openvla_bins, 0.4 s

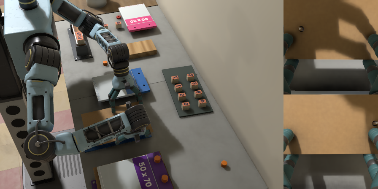R -40 149 1276, -12 34 93, 96 -21 20, 99, tips 19 -57 131, 19 58 131, -19 58 131, -19 -58 131. L -63 42 1377, 11 91 40, -96 21 -20, 99, tips 19 57 132, 19 -58 131, -19 -57 131, -19 57 131. Base. Camera 1101, 0 -69 -73

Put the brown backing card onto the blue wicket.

129 137 134 128 128 128 225 128 128 128 128 128 128 128 128 129 128 128 128 127 133 137 128 128 128 224 128 128 127 128 128 128 128 127 128 128 128 128 128 128 128
